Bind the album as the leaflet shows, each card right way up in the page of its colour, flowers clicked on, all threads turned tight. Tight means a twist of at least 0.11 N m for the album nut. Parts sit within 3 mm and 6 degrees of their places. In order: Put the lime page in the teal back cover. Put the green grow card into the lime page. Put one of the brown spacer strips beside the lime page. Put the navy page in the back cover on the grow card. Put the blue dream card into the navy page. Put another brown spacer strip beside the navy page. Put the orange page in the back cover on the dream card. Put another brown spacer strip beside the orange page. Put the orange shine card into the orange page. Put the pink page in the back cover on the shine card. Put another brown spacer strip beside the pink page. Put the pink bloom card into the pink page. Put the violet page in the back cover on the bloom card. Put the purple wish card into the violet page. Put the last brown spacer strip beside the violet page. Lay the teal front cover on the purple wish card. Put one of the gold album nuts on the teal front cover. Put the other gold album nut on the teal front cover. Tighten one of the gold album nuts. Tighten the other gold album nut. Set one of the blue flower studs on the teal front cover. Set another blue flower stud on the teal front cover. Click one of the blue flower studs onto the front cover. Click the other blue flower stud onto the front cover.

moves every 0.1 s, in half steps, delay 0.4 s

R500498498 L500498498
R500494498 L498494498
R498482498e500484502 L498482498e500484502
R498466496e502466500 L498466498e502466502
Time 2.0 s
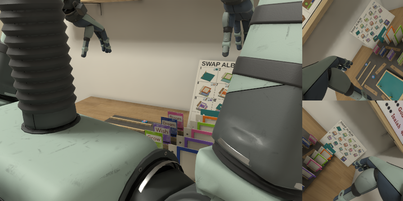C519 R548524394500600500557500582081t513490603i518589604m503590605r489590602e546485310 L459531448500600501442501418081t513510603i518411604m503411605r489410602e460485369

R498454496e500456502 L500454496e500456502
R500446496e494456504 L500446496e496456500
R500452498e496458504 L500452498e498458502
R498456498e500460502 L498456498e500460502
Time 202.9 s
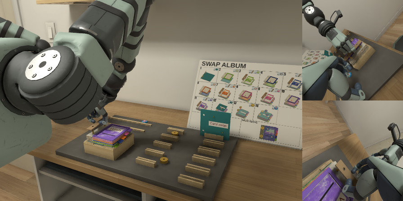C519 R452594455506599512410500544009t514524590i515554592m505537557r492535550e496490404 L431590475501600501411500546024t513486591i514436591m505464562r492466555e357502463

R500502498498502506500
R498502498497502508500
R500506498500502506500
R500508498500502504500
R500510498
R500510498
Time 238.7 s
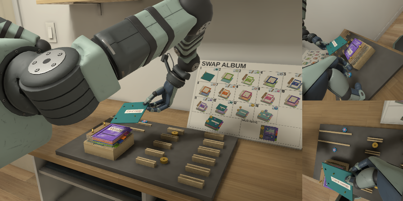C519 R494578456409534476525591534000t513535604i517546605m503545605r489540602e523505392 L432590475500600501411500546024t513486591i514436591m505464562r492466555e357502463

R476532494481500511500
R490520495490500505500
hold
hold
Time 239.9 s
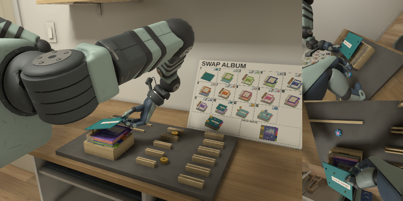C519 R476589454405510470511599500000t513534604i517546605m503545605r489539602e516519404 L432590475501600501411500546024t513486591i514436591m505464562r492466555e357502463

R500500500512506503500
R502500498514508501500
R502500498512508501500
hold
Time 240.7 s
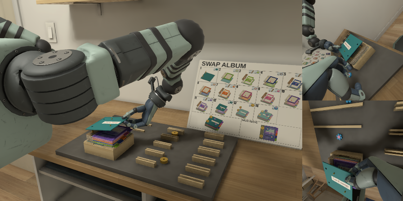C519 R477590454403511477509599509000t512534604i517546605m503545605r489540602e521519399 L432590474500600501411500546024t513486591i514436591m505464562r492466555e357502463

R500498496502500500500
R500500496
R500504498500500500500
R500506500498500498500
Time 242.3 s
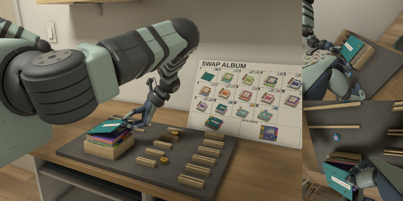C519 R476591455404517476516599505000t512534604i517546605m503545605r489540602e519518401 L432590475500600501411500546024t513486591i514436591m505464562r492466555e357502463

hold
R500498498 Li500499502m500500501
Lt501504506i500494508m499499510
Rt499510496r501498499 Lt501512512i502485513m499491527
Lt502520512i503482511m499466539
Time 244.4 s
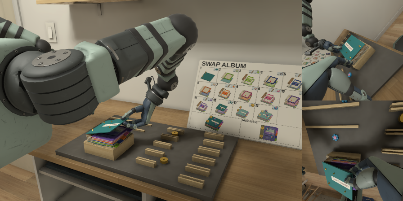C519 R476591455405520476520598503002t513532604i517548605m503546605r490540602e518516402 L432590475501600501411500546081t513511603i520411604m505411605r492466555e357502463

hold
Rt500499500
R504496496
R510492495
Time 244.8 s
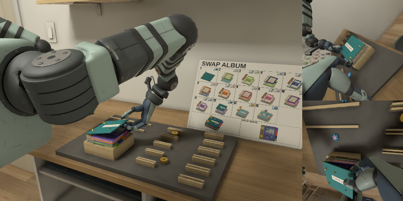C519 R476591455405520476520598503012t512527604i517553605m503552605r490550602e518516402 L432590475501600501411500546081t513511603i520411604m505411605r492466555e357502463

R519490493
R529492490
R535488489502498500500
R537474491504494500500
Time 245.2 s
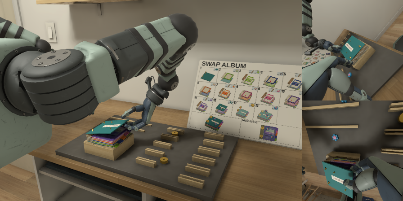C519 R477591454405520477520598503013t513527604i518553605m504552605r490552602e518516402 L432590475501600501411500546081t513511603i520411604m505411605r492466555e357502463

R530476498510486499500
R520492506518480497500i500499500
R513504509522476498500
R515508509522474498500
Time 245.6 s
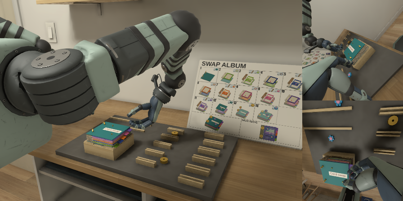C519 R483588453405520476519598504013t512527604i518553605m504552605r490552602e519514400 L432590475500600501411500546081t513511603i520411604m505411605r492466555e357502463

R513508509522474498500
R513508509522474498500
R513508507522474498500
R513508507522474498500
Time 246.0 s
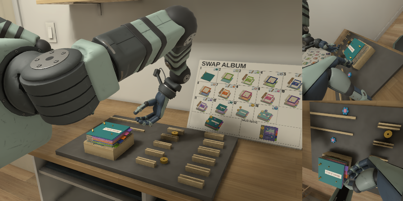C519 R488587454410526464519596521013t512527604i518552605m504552605r490552602e517512401 L432590475501600501411500546081t513511603i520411604m505411605r492466555e357502463

R513508509522476498500
R513508509522476498500
R513506507524474498500
R513506507524474498500
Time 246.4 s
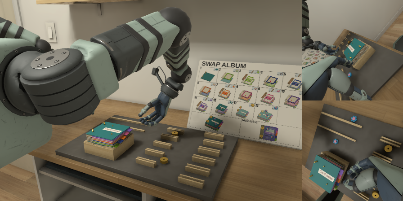C519 R492589456419534452515590540013t512527604i518552605m504552605r490552602e514513404 L432590475500600501411500546081t513511603i520411604m505411605r492466555e357502463

R511506507520478498500
R508506505516482499500
R506504502510488499500
R504500498504494500500
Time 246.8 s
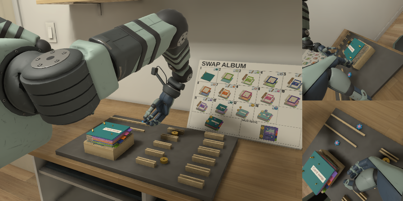C519 R495591458431545444507582557013t512527604i518552605m504552605r490552602e512514405 L432590475500600501411500546081t513511603i520411604m505411605r492466555e357502463

hold
hold
hold
hold
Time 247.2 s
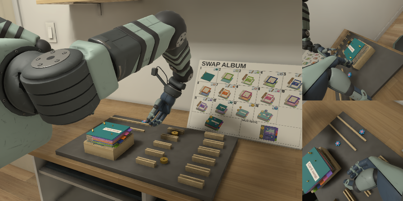C519 R497593460438552441500575566013t512527604i518552605m504552605r490552602e512514406 L432590475501600501411500546081t513511603i520411604m505411605r492466555e357502463

hold
R498500496
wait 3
Rt500499500i500502500
Rt500491502i499511502m500494495r500497498
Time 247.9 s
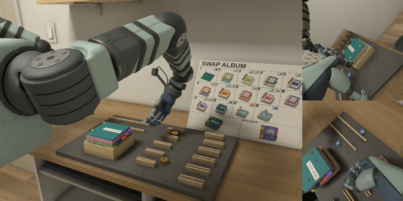C519 R497593459438551440499575566013t512527604i518552605m504552605r490552602e512515406 L432590475501600501411500546081t513511603i520411604m505411605r492466555e357502463

Rt500478502i498524502m501484479r501486487
Rt500469500i496531499m501485467r501481472
Rt500472497i496525496m501493469r501487463
Rm501500479r501496469
Rm500501490r501500485
Rr500499494
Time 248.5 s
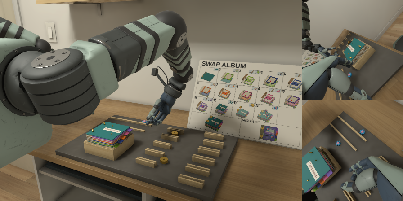C519 R497593459438551440499575566029t512513607i516570608m504540592r491542593e512514406 L432590475500600501411500546081t513511603i520411604m505411605r492466555e357502463

Rm500500498r500500497
hold
hold
hold
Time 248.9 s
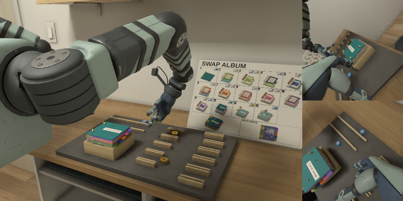C519 R497593459438551440499575566058t512490604i513585605m505537564r492533558e512514406 L432590475500600501411500546081t513511603i520411604m505411605r492466555e357502463

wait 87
R504500500508492499500t500506501i499498500
R508500503516484497500t500509501i499495500
R512502505520478498500t500511501i500492500
R513504507522474498500t500511500i500493499
R515506507522474498500t500511500
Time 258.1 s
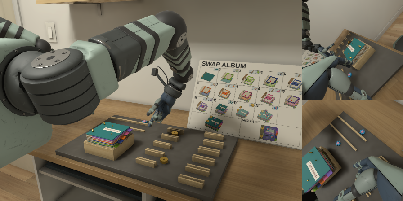C519 R497593459439552440499575566058t512490603i513585605m505537563r492534556e512514406 L432590475501600501411500546081t513511603i520411604m505411605r492466555e357502463

R515506507522474498500t500512500i500495499
R515506507524474498500t500505500i500493500
R515506507524474498500t500503500i500495500
R515506507522476498500t500502500i500495500
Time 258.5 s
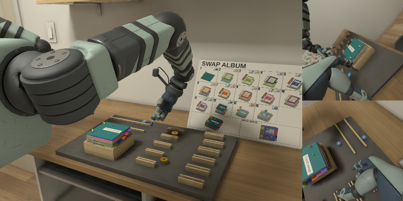C519 R501594461451562439488564576040t512503605i512574606m505537563r492534556e511514406 L432590475501600501411500546081t513511603i520411604m505411605r492466555e357502463

R515506507522476498500t500503500i500496500
R516506505522474498500t500503500
R516506505522474498500t500503500i500495500m500500499r500500499
R516506505524474498500t500501500i500499500r500501500
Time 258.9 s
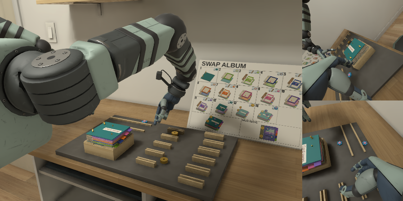C519 R505596464464574443473550582029t512511605i512568605m505537563r492534556e512516407 L432590475500600501411500546081t513511603i520411604m505411605r492466555e357502463

R516506505524474498500r500501500
R515506507522474498500r500500501
R515506507522474498500m500500501
R516506505522474498500
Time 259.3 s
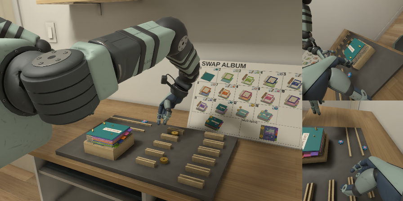C519 R509598466476583450457537582023t512514605i513563605m505537562r492534555e512518407 L432590475501600501411500546081t513511603i520411604m505411605r492466555e357502463

R518506503522476498500
R518506503524474498500r500500499
R516508505524474500500
R516506505522474498500
